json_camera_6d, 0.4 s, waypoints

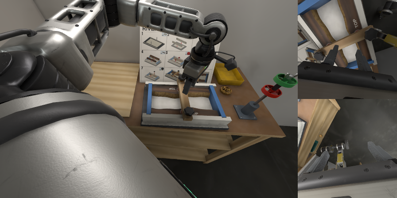R 433 172 149, 0 62 79, 70 56 -44, 110. L 162 -48 453, 0 62 78, -65 60 -47, 50. Base. Head 45 52. Camera 485, 0 -62 -79
{"right": {"position": [0.433, 0.172, 0.149], "rotation": [0.712, -0.553, 0.434, 0.703, 0.559, -0.440], "gripper": 0.110}, "left": {"position": [0.162, -0.048, 0.453], "rotation": [0.761, 0.509, -0.402, -0.649, 0.596, -0.473], "gripper": 0.050}, "base": [0.000, 0.000, 0.000], "head": [0.791, 0.905]}

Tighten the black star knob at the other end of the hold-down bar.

{"right": {"position": [0.433, 0.172, 0.149], "rotation": [0.712, -0.553, 0.434, 0.703, 0.559, -0.440], "gripper": 0.110}, "left": {"position": [0.162, -0.064, 0.471], "rotation": [0.984, -0.137, 0.111, 0.176, 0.774, -0.608], "gripper": 0.050}, "base": [0.000, 0.000, 0.000], "head": [0.790, 0.905]}
